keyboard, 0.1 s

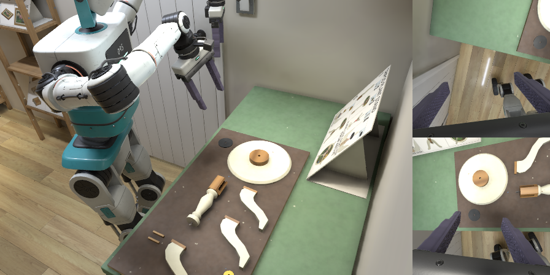R -26 558 912, 31 95 10, -64 28 -72, 80. L 10 554 1279, 0 100 0, -14 0 -99, 128. Base. Camera 1652, -5 62 78, 100 8 0

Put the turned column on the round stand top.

R> d1 f1 s2 i1 e4 l2
